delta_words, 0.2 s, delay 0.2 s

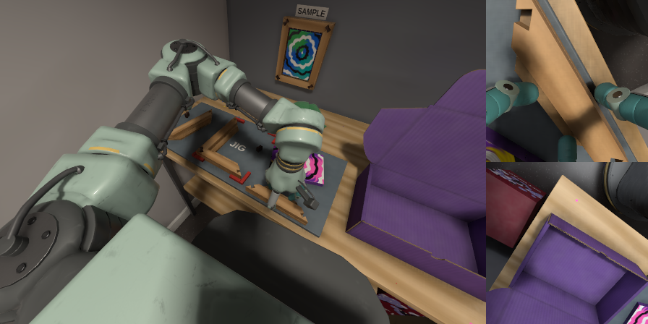R 494 198 -10, 0 100 0, -88 0 48, 142, tips 0 -82 147, 71 41 147, -71 41 147. L 101 447 243, 0 100 0, -56 0 -83, 55, tips 0 35 147, 31 -18 147, -31 -18 146. Base. Head 29 50. Camera 491, 0 77 64, 100 0 0

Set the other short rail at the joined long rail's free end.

R right 0 L down 7 near 1 tipaway 0 close 30t500490498i491506498m507505499 B500500500 E500500
